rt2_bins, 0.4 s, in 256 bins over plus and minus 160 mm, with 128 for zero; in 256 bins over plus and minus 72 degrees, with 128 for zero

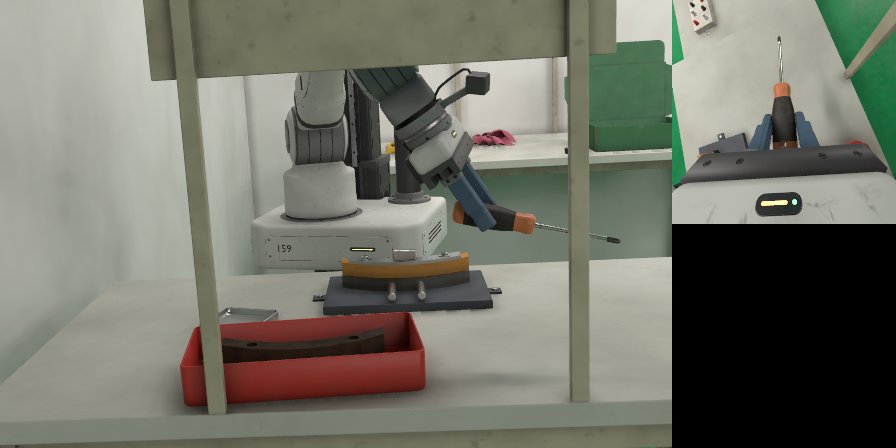R 638 412 1027, -14 51 -85, 99 0 -17, 33. Camera 1737 568 1255, -93 -30 -21, -29 95 -6

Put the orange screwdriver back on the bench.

0 144 144 91 137 120 130 254
